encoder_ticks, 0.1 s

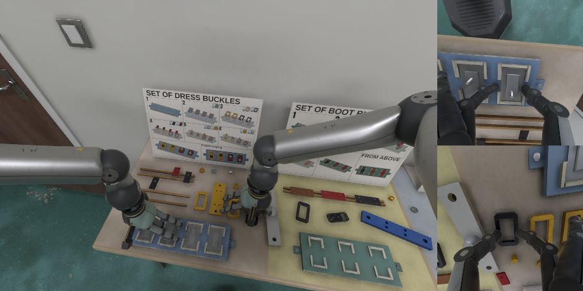R joints 86 29 -118 110 -62 -13 94, 427 -132 24, 1 1 -100, 28 96 1, 23, tips 0 -24 144, 23 97 134, 0 17 146, -23 97 134. L joints 85 44 -117 120 -65 -19 60, 389 209 32, 1 0 -100, 21 98 0, 38, tips 0 29 145, 23 -101 130, 0 -27 147, -23 -99 132. Torso joints 787. Base. Head -3 49. Camera 133 -3 711, 66 -3 -75, -5 -100 0
3028,2384,708,3297,1341,1896,3116,23,0,-24,144,23,97,134,0,17,146,-23,97,134,3015,2553,718,3411,1312,1837,2732,38,0,29,145,23,-101,130,0,-27,147,-23,-99,132,787,0,0,2048,2014,2601

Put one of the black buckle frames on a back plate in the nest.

3028,2385,708,3299,1341,1896,3116,8,0,-14,141,23,91,139,0,2,140,-23,90,139,3015,2553,718,3412,1312,1837,2732,39,0,29,145,23,-103,128,0,-28,147,-23,-103,128,787,0,0,2048,2015,2601
